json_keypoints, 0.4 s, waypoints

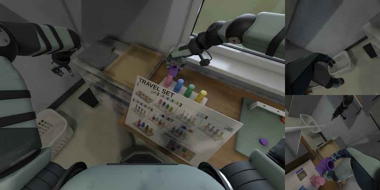R 516 -147 1020, 0 0 -100, 43 90 0, 31, tips 13 16 105, 20 59 105, 6 59 105, -9 36 47. L 540 403 949, -2 0 -100, -13 -99 0, 46, tips 13 -10 104, 20 -68 105, 6 -69 105, -9 -34 56. Base. Head 0 57. Camera 123 1 1398, 54 0 -84, 0 -100 0
{"right": {"points": [515.5, -146.3, 1139.6, 505.1, -169.3, 1019.6, 526.8, -123.7, 1019.6], "thumb": [13.0, 16.0, 104.6], "index": [20.3, 59.2, 105.3], "middle": [5.7, 59.1, 105.5], "ring": [-9.1, 36.2, 46.8]}, "left": {"points": [542.2, 403.1, 1069.2, 535.9, 370.8, 949.2, 544.3, 436.1, 949.3], "thumb": [12.8, -10.0, 104.4], "index": [19.9, -68.4, 105.2], "middle": [5.5, -68.5, 105.2], "ring": [-8.5, -33.7, 55.7]}, "base": [0.0, 0.0, 0.000], "head": [0.000, 1.000]}

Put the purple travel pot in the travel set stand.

{"right": {"points": [519.4, -148.2, 1077.8, 520.5, -165.9, 957.8, 516.8, -130.6, 957.8], "thumb": [14.9, 38.1, 99.2], "index": [19.3, 49.4, 103.1], "middle": [4.9, 48.0, 101.0], "ring": [-9.1, 36.2, 46.7]}, "left": {"points": [543.2, 401.7, 1069.3, 536.7, 369.4, 949.3, 545.2, 434.9, 949.4], "thumb": [13.0, -10.2, 104.4], "index": [19.9, -68.2, 105.2], "middle": [5.5, -68.2, 105.1], "ring": [-8.5, -33.3, 55.4]}, "base": [0.0, -0.2, 0.000]}
